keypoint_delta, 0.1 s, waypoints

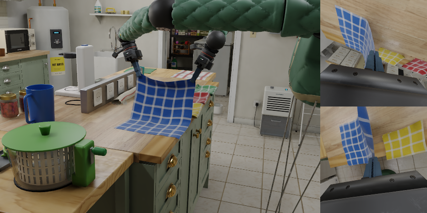R 162 295 1454, -45 89 -1, 33 18 93, 2. L -98 291 1547, 34 89 -30, 33 18 93, 2. Base. Camera 1400, 1 28 96, 100 -2 0

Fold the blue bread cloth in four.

R515529543500500503497499495 L515529542497500496500502504 B500500500
